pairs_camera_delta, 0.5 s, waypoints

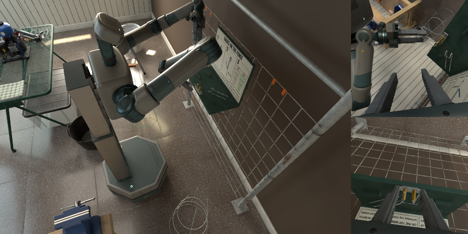R 93 -204 1347, 59 31 74, -33 -75 58, 46. L 141 -486 1282, -3 99 -17, 50 16 85, 55. Base. Camera 1959, 1 -61 -80

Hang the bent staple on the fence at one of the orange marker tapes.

R: position x=+0 y=-5 z=-1 rotation rx=-12.7 ry=-30.4 rz=+23.4 | L: position x=-1 y=+0 z=+0 | base forward=+0 left=+0 turn_left=+0.0
